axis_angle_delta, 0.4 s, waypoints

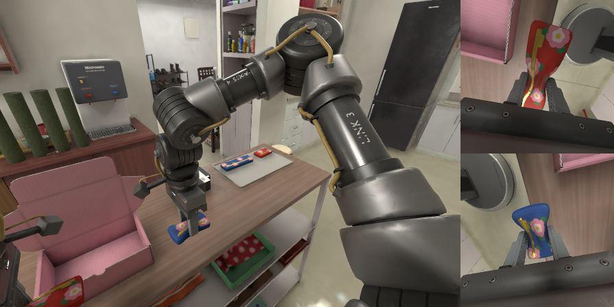R 468 -198 1007, 0 0 -100, 100 0 0, 35. L 466 108 1007, 0 0 -100, -100 0 0, 33. Base. Head -38 28. Camera 122 -56 1394, 70 -54 -47, -62 -79 0

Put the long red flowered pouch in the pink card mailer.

right position: 0.0 0.0 0.0; gripper: 3.5
left position: 4.5 -3.6 -1.2; rotation: -0.01 0.02 -1.00 0.5; gripper: 3.3
base: 0.0 0.0 0.0
